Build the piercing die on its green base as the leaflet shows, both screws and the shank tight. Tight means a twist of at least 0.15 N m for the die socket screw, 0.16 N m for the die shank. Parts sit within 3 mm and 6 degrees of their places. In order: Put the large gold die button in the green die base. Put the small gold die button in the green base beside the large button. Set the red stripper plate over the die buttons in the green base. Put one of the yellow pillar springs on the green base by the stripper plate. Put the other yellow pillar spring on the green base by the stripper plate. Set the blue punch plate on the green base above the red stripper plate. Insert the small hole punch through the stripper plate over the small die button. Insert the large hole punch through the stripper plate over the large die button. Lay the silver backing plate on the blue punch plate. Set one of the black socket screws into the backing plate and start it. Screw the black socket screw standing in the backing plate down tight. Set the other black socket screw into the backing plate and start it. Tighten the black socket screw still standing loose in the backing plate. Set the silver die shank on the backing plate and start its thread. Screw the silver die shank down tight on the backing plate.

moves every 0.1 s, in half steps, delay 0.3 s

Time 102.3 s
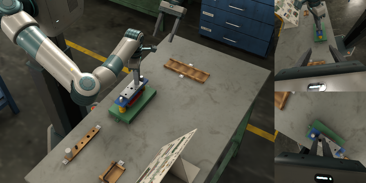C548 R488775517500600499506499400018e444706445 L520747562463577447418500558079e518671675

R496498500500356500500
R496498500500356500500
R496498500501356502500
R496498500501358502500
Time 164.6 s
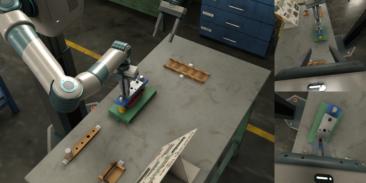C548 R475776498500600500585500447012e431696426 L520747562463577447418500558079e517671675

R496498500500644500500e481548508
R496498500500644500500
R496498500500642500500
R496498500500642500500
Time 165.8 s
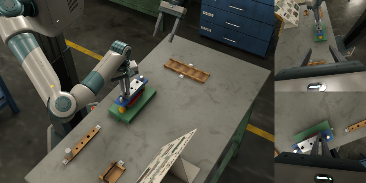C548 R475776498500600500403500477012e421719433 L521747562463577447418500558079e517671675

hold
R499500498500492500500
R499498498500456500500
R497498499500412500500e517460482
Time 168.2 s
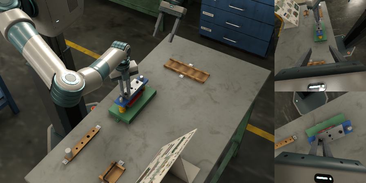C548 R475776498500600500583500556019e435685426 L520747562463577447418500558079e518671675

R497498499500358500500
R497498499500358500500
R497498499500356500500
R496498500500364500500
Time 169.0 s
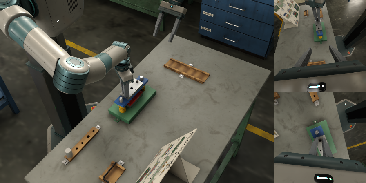C548 R475776498500600500446500584019e440672429 L520747562463577447418500558079e518671675

hold
hold
hold
hold
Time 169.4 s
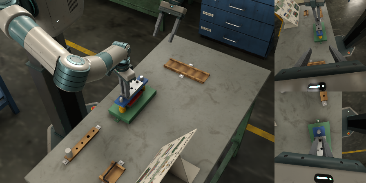C548 R475776498500600500438500579019e441672429 L520747562463577447418500558079e518671675

hold
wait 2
R497498499500544500500
R497498499500588500500
R497498499500624500500e490530495
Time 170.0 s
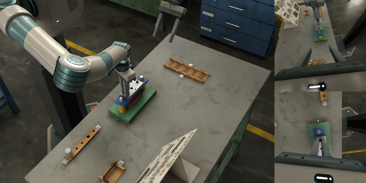C548 R475776498500600500439500579012e441672429 L520747562463577447418500558079e517671675

R497498499500636500500
R497498499500638500500
R497498499500640500500
R497498499500640500500
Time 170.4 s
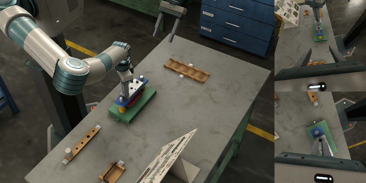C548 R475776498500600500481500598012e439676428 L520747562463577447418500558079e517671675

R497498499500640500500
R497498499500640500500
R497498499500640500500e483540496
R497498499500642500500
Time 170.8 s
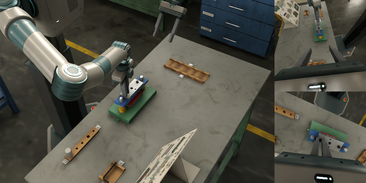C548 R475776498500600500556500583012e436683427 L520747562463577447418500558079e517671675

R497498499500642500500
R497498499500642500500
R497498499500640500500
R497498499500640500500e484538501
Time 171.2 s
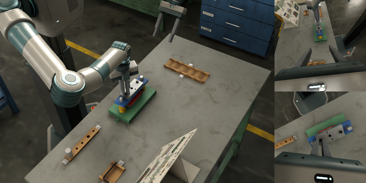C548 R475776498500600500598500519012e433690426 L520747562463577447418500558079e517671675

R497498499500640500500
R496498500500640500500
R496498500500640500500
R496498500500640500500
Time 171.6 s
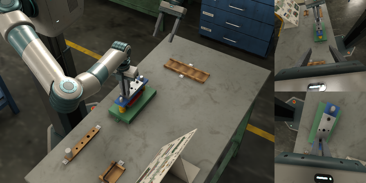C548 R475776498500600500582500443012e430696426 L520747562463577447418500558079e517671675

R496498500500640500500
R496498500500642500500
R496498500500642500500e485544514
R496498500500642500500
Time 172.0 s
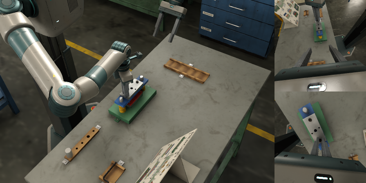C548 R475776498500600500518500402012e427704428 L521747562463577447418500558079e517671675

R496498500500640500500
R496498500500640500500
R497498499500634500500
R497498499500598500500
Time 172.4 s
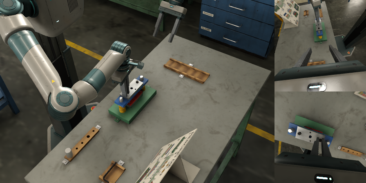C548 R475776498500600500442500419012e424712430 L521747562463577447418500558079e517671675

hold
hold
R497498499500506500500
hold
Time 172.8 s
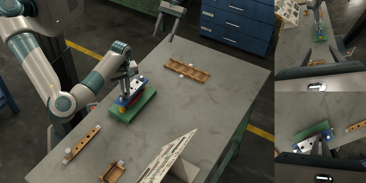C548 R475776498500600500404500473012e421719432 L520747562463577447418500558079e517671675

hold
hold
R497498499500500500510
R497498499500500500508
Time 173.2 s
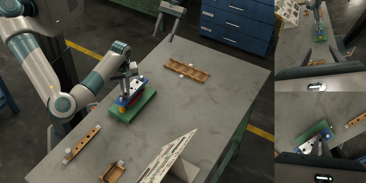C548 R475776498500600500403500478012e421719432 L520747562463577447418500558079e518671675

hold
hold
hold
hold
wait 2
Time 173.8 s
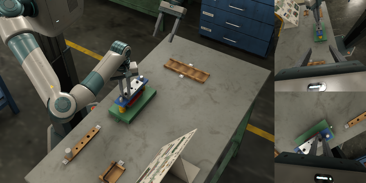C548 R475776498500600500403500478020e421719432 L520747562463577447418500558079e518671675

R491480494499492498500
R484462486499478498503
R469456470500448500500
R455460453500420500505
R443474442500400500500
R439480435500390500503e442436433
R437488436501386502500
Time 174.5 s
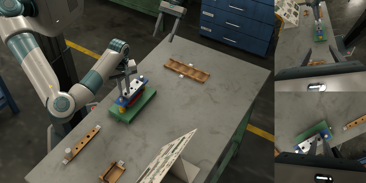C548 R472771495500600500408500462026e419714428 L521747562463576447418500558079e518671675

R437492436501384502503
R437496436500384500500
R434498435500384500503
R436500434500384500500
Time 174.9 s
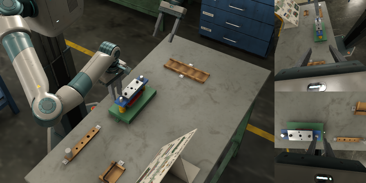C548 R463768485500600500446500416032e409704417 L520747562463577447418500558079e517671675

R436504434500384500503e419448460
R436504434500384500500
R436506434500384500503
R436506434500384500500
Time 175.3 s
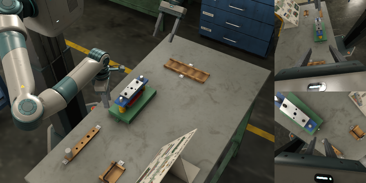C548 R453768475500600500509500400038e395697409 L520747562463577447418500558079e517671675

R436510434498384501503
R437510436498384501500
R437512436500384500500e415458486
R437514436501384502500
